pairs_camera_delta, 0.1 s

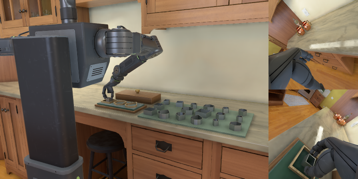R -163 51 1397, 3 97 23, -83 -11 55, 34, tips 12 16 104, 20 63 105, 5 62 105, -8 34 55, -18 33 49. L -642 -78 1352, 4 97 22, 33 20 -92, 81, tips 13 10 103, 18 -89 104, 3 -90 105, -11 -90 102, -24 -88 86. Base. Camera 403, -3 -97 -22

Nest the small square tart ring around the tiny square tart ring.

R: position x=+21 y=-24 z=-8 rotation rx=-0.3 ry=+5.3 rz=+0.8 grip=+11 thumb thumb_x=+0 thumb_y=-6 thumb_z=+0 index index_x=+0 index_y=+6 index_z=+0 middle middle_x=+0 middle_y=+6 middle_z=+0 ring ring_x=+0 ring_y=+0 ring_z=+0 little little_x=+0 little_y=+0 little_z=+1 | L: rotation rx=+0.0 ry=+0.0 rz=+0.1 | base forward=+0 left=+0 turn_left=+0.0
